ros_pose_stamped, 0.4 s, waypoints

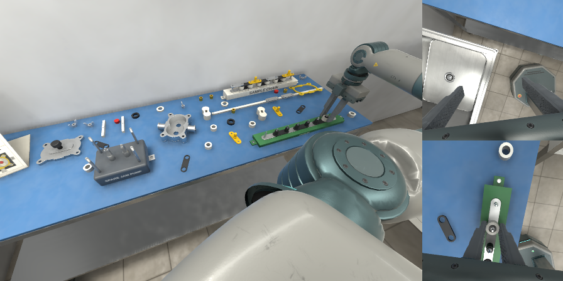R 156 -805 40, 0 0 -100, -90 43 0, 27. L 451 474 307, 0 0 -100, 0 -100 0, 128. Base. Head -44 49. Camera 107 -55 532, 46 -45 -76, -70 -72 0
right_pose: {position: {x: 0.1559, y: -0.8051, z: 0.0398}, orientation: {x: 0.535, y: -0.845, z: 0.001, w: 0.002}}
right_gripper: {position: 0.0273}
left_pose: {position: {x: 0.4508, y: 0.4736, z: 0.3068}, orientation: {x: 1.000, y: 0.001, z: -0.001, w: 0.000}}
left_gripper: {position: 0.1280}
base: {forward: 0.0000, left: 0.0000, turn_left: 0.000}
head: {pan: -0.773, tilt: 0.863}

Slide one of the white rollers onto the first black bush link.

right_pose: {position: {x: 0.1544, y: -0.8050, z: 0.0395}, orientation: {x: 0.535, y: -0.845, z: 0.001, w: 0.003}}
right_gripper: {position: 0.0423}
left_pose: {position: {x: 0.4507, y: 0.4736, z: 0.3071}, orientation: {x: 1.000, y: 0.001, z: -0.001, w: 0.000}}
base: {forward: 0.0003, left: 0.0000, turn_left: 0.000}
head: {pan: -0.770, tilt: 0.863}
